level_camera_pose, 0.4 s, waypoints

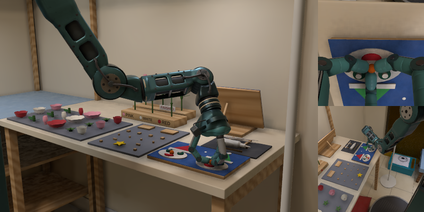R 146 370 910, 0 100 0, -38 0 93, 10, tips 0 -13 136, 13 7 136, -11 6 136. Base. Camera 387, 0 21 98, 100 2 0
R536592478500600500462500593010t500500500i500500500m500500500 B500500500

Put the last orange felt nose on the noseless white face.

R536592478500600500462500593016t500497499i502501500m497502500
